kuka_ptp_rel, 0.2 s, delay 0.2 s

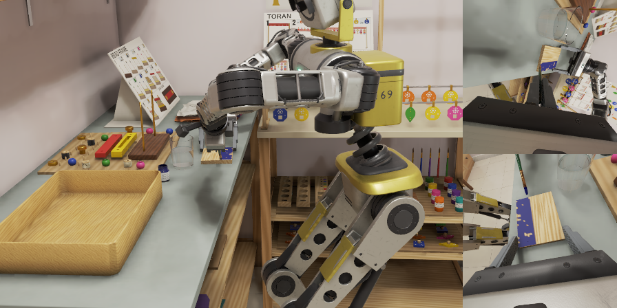R joints 85 99 -113 115 -47 52 -92, 300 -301 17, 13 73 -67, 98 -18 0, 89. L joints 99 26 -113 116 -65 22 59, 322 -92 92, -14 -75 -64, -11 -63 77, 5. Torso joints 316. Base. Camera 506 1539 591, -13 -94 -31, -99 14 -4

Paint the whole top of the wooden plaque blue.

R: GRIP(78.9)
L: GRIP(0.0)
